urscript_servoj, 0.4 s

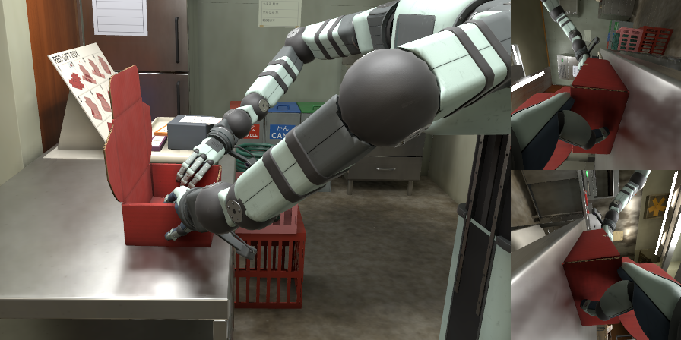R joints 71 65 67 105 -12 -8 -147, 500 -175 880, 62 24 -75, 12 91 39, 20, tips 12 23 104, 18 56 106, 3 56 105, -11 55 102. L joints 84 38 51 92 -19 -10 -136, 531 41 880, 54 -38 -75, 12 92 -38, 10, tips 12 -28 103, 17 -49 104, 3 -52 104, -11 -54 102. Torso joints 772. Base. Camera 499 829 1244, -13 -94 -31, -99 13 2
servoj([1.2466, 1.1325, 1.1680, 1.8378, -0.2071, -0.1401, -2.5720]) # right
rq_move(192) # right
set_thumb([0.012, 0.023, 0.104]) # right
set_index([0.018, 0.056, 0.106]) # right
set_middle([0.003, 0.056, 0.105]) # right
set_ring([-0.011, 0.055, 0.102]) # right
servoj([1.4735, 0.6600, 0.8871, 1.6061, -0.3286, -0.1822, -2.3789]) # left
rq_move(223) # left
set_thumb([0.012, -0.028, 0.103]) # left
set_index([0.017, -0.049, 0.104]) # left
set_middle([0.003, -0.052, 0.104]) # left
set_ring([-0.011, -0.054, 0.102]) # left
set_torso([0.772])
set_base([0.000, 0.000, 0.0000])

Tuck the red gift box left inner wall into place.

servoj([1.2264, 1.1187, 1.1608, 1.8135, -0.2273, -0.1435, -2.5943]) # right
set_thumb([0.013, 0.023, 0.104]) # right
set_index([0.018, 0.055, 0.106]) # right
set_ring([-0.011, 0.056, 0.102]) # right
servoj([1.4249, 0.6504, 0.8917, 1.5474, -0.3689, -0.2318, -2.3882]) # left
rq_move(219) # left
set_thumb([0.012, -0.026, 0.103]) # left
set_index([0.017, -0.049, 0.103]) # left
set_middle([0.003, -0.053, 0.104]) # left
set_ring([-0.011, -0.055, 0.102]) # left
set_torso([0.771])
set_base([0.000, 0.000, 0.0003])
